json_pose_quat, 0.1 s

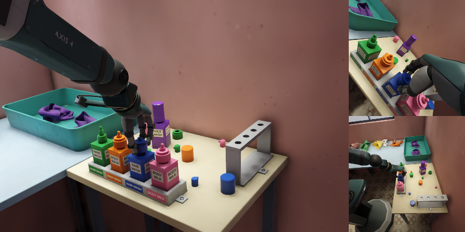R 509 155 920, 0 3 -100, 97 26 1, 38, tips 14 21 124, 23 74 126, 6 74 125. Base. Camera 7 -395 1269, 71 61 -35, 63 -78 -7
{"arm": {"position": [0.509, 0.155, 0.920], "rotation": [0.009, -0.610, -0.793, -0.012], "gripper": 0.038, "thumb": [0.014, 0.021, 0.124], "index": [0.023, 0.074, 0.126], "middle": [0.006, 0.074, 0.125]}, "base": [0.000, 0.000, 0.000]}

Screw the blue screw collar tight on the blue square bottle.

{"arm": {"position": [0.509, 0.157, 0.919], "rotation": [-0.121, -0.434, -0.891, 0.053], "gripper": 0.039, "thumb": [0.015, 0.020, 0.124], "index": [0.023, 0.074, 0.125]}}
